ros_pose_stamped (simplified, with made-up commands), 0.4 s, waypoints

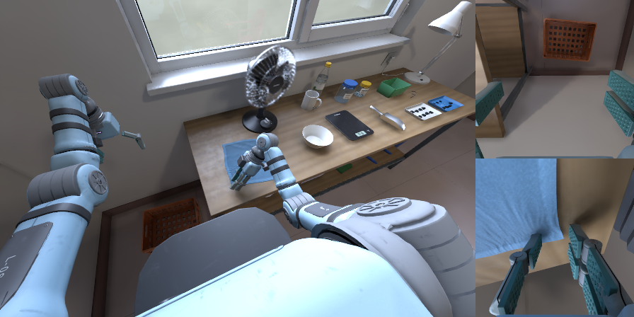R 390 -139 26, -3 54 -84, -96 23 18, 36. L 553 212 201, 0 0 -100, 0 100 0, 120. Camera 87 -27 630, 55 -22 -80, -37 -93 0
right_pose: {position: {x: 0.3899, y: -0.1387, z: 0.0260}, orientation: {x: -0.574, y: 0.769, z: 0.234, w: 0.155}}
right_gripper: {position: 0.0358}
left_pose: {position: {x: 0.5525, y: 0.2121, z: 0.2005}, orientation: {x: 0.000, y: -1.000, z: 0.000, w: 0.000}}
left_gripper: {position: 0.1200}

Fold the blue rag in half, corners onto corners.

right_pose: {position: {x: 0.3889, y: -0.1382, z: 0.0209}, orientation: {x: -0.572, y: 0.771, z: 0.237, w: 0.148}}
right_gripper: {position: 0.0002}
left_pose: {position: {x: 0.5535, y: 0.2121, z: 0.1998}, orientation: {x: 0.000, y: -1.000, z: 0.000, w: 0.001}}
